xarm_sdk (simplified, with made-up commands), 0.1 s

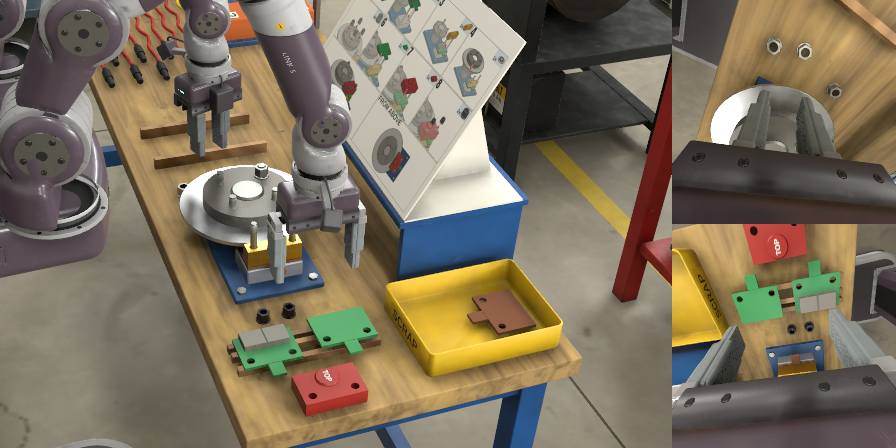R 373 -279 161, 0 0 -100, -100 5 0, 94. L 358 112 117, 0 0 -100, 96 28 0, 31. Base. Camera -112 -1325 1070, 35 72 -59, 91 -40 6
right.set_servo_cartesian([373.2, -278.8, 160.9, -179.8, -0.1, -92.6])
right.set_gripper_position(847)
left.set_servo_cartesian([358.1, 112.3, 116.6, 180.0, -0.2, 106.3])
left.set_gripper_position(285)
base.move(0.0, 0.0, 0.0)

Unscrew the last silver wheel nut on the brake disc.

right.set_servo_cartesian([373.2, -278.6, 160.9, -179.8, -0.1, -92.6])
left.set_servo_cartesian([372.4, 96.6, 122.8, 180.0, -0.2, 80.8])
base.move(-0.1, 0.1, 0.0)
